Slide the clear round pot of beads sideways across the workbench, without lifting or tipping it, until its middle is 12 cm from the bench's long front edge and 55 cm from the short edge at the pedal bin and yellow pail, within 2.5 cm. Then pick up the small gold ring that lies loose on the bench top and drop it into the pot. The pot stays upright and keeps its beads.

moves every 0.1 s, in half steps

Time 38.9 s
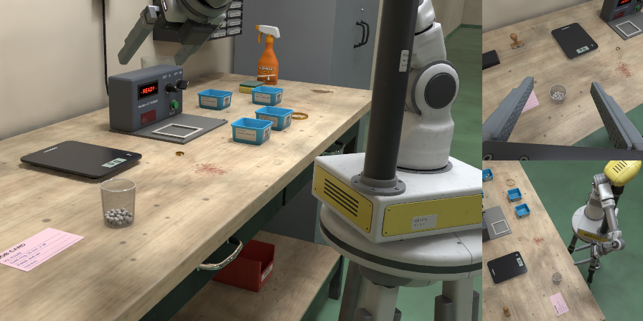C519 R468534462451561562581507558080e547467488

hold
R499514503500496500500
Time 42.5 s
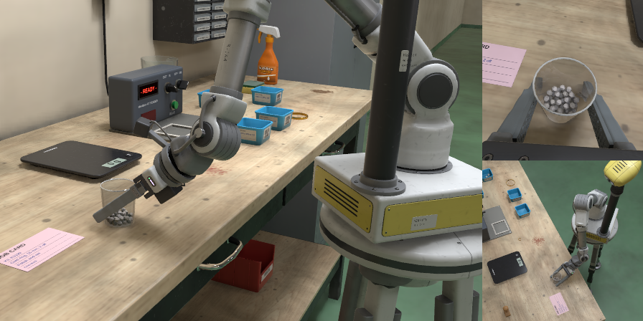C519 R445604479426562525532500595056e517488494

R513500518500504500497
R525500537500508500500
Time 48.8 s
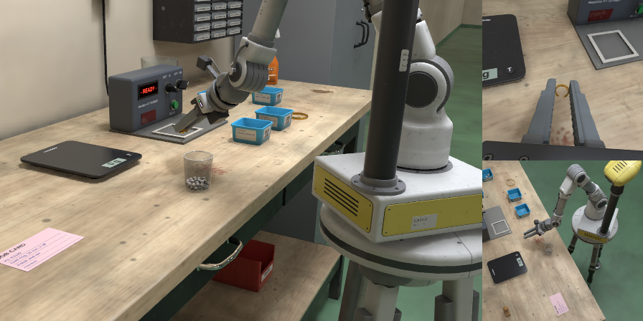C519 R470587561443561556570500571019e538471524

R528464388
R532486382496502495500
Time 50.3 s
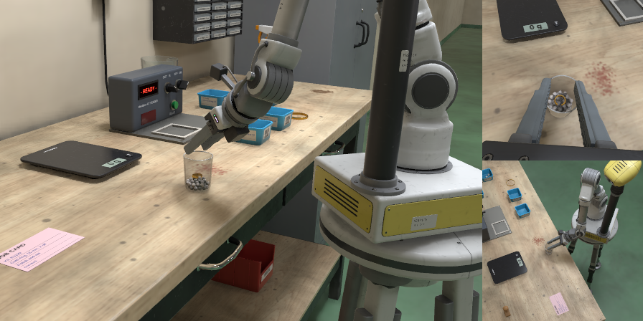C519 R480587522447565554572500569040e543467504

hold
R502494499502500499519
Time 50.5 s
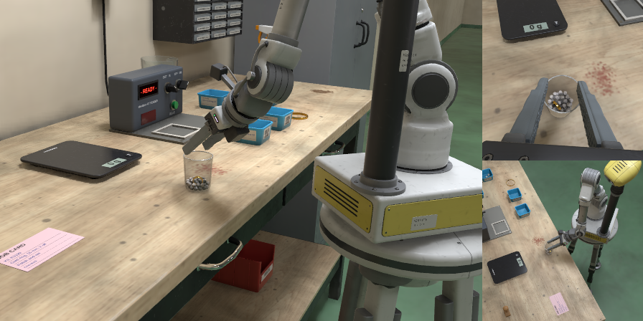C519 R480587522447565554572500569041e543467504

R506482493
R513464485500500500525
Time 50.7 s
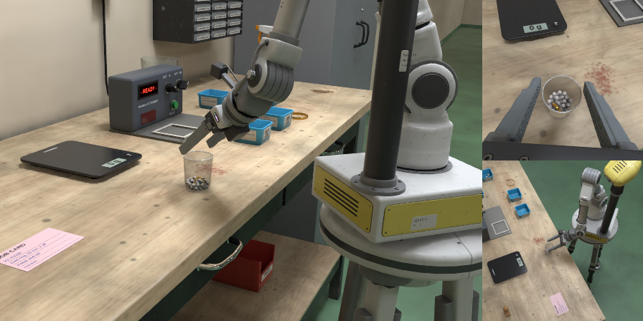C519 R481586522448565555572499569059e544466503

R522444477
R527428472
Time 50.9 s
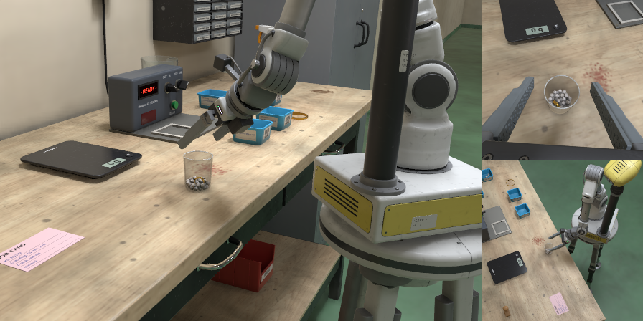C519 R483581520448565555572500569080e551463503

R528424470
R525432473
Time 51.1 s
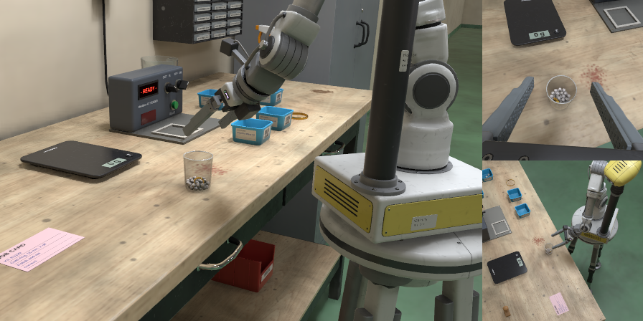C519 R485573517447565555572500570080e561460502

R521448479
R512466488
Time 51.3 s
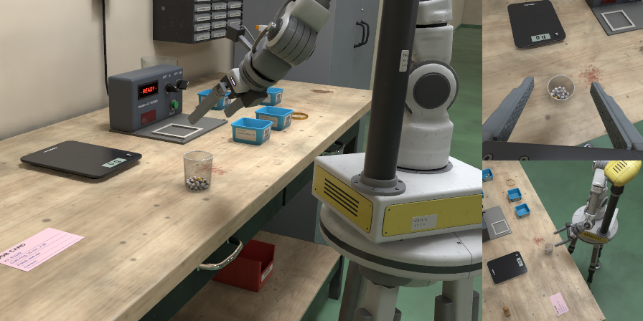C519 R488568514447565554572500570080e568458502

R506484493
hold
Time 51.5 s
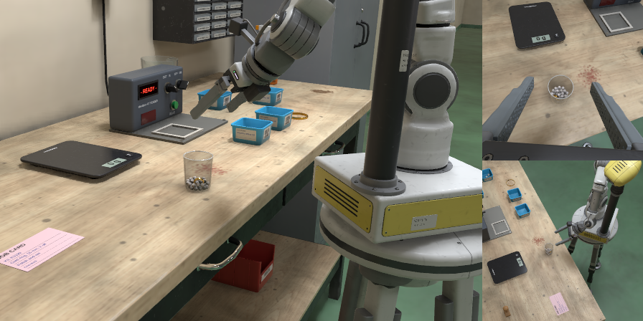C519 R488566514448565554572500570080e571458502

hold
hold
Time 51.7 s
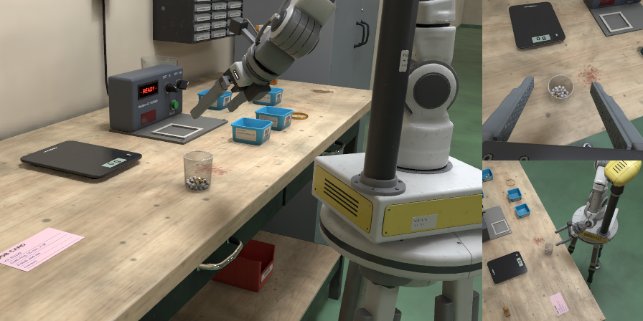C519 R489566513448565555572500570080e571458502

hold
hold
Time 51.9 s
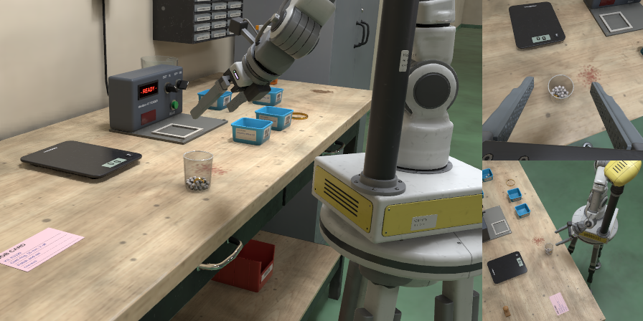C519 R488566513448565555572500569080e571458502

hold
hold
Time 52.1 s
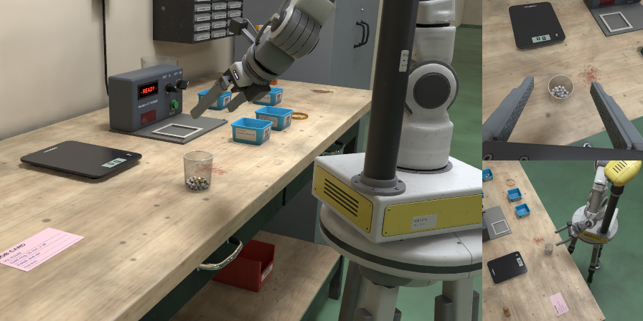C519 R488566513448565555572500569080e571458502

hold
hold
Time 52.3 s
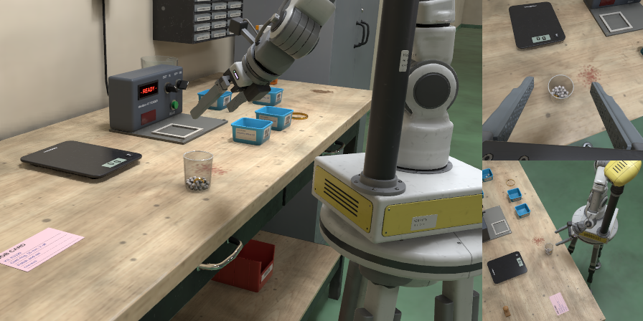C519 R488566514448565555572500569080e571458502

hold
hold
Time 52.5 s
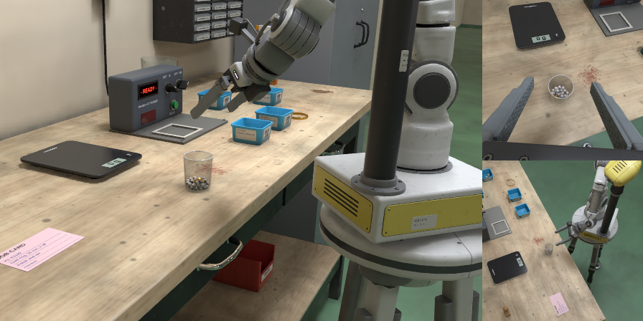C519 R488566514448565555572500569080e571458502

hold
hold
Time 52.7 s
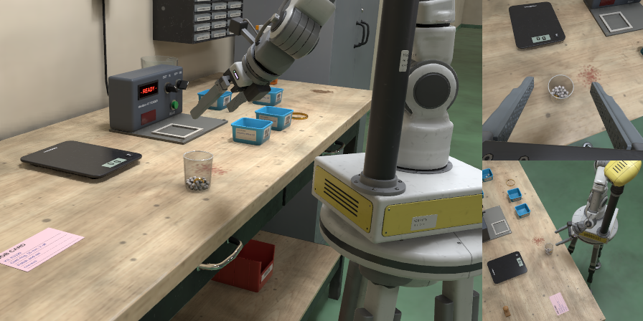C519 R488566514448565555572500569080e571458502

hold
hold
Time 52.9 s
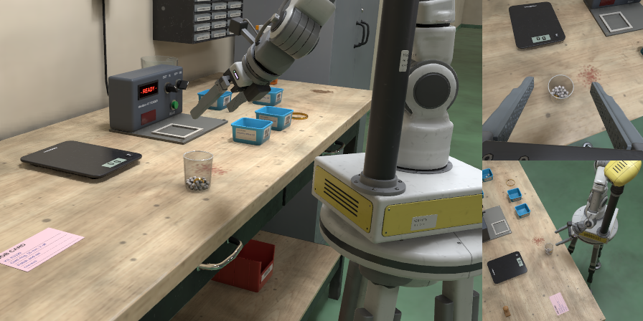C519 R488566514448565555572500569080e571458502

done
